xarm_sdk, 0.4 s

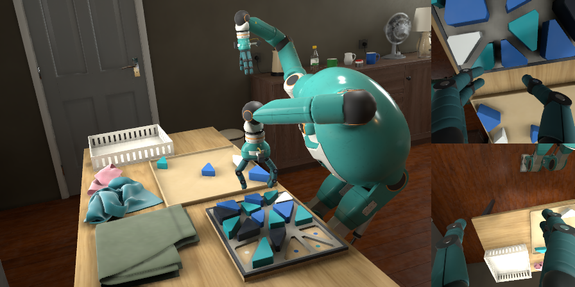R 299 -400 1093, 0 0 -100, 0 100 0, 126, tips 0 -75 146, 12 74 147, -12 74 147. L 451 318 833, 1 -1 -100, 100 -9 1, 66, tips 0 42 146, 12 -41 146, -12 -41 147. Base. Camera 717 1387 1361, -13 -94 -33, -98 16 -9
right.set_servo_cartesian([298.7, -400.2, 1093.2, -180.0, 0.0, 179.9])
right.set_gripper_position(850)
right.move_thumb(0.0, -74.9, 145.6)
right.move_index(11.5, 73.7, 146.7)
right.move_middle(-11.5, 73.7, 146.7)
left.set_servo_cartesian([450.8, 317.7, 833.2, 179.4, 0.6, 84.7])
left.set_gripper_position(442)
left.move_thumb(0.0, 41.9, 145.6)
left.move_index(11.5, -40.5, 146.4)
left.move_middle(-11.5, -41.0, 147.1)
base.move(0.0, 0.0, 0.0)

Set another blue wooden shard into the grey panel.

right.set_servo_cartesian([298.8, -400.3, 1093.1, -180.0, 0.0, 179.9])
right.move_index(11.5, 73.6, 146.8)
right.move_middle(-11.5, 73.6, 146.8)
left.set_servo_cartesian([422.2, 195.6, 832.5, 179.8, 0.4, 95.6])
left.set_gripper_position(446)
left.move_thumb(0.0, 42.4, 145.6)
left.move_index(11.5, -40.8, 146.4)
left.move_middle(-11.5, -41.3, 147.1)
